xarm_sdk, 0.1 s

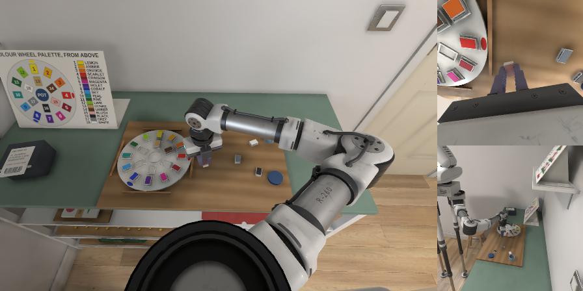R 637 -7 63, 1 1 -100, 21 -98 -1, 18. Base. Head -7 53. Camera 243 -9 669, 60 -7 -80, -12 -99 0
arm.set_servo_cartesian([637.2, -7.5, 62.6, -179.7, -0.4, 12.3])
arm.set_gripper_position(137)
base.move(0.0, 0.0, 0.0)
head.move(-6.9, 53.1)

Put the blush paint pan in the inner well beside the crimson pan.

arm.set_servo_cartesian([644.6, 27.1, 79.4, -179.8, -0.3, 21.8])
arm.set_gripper_position(0)
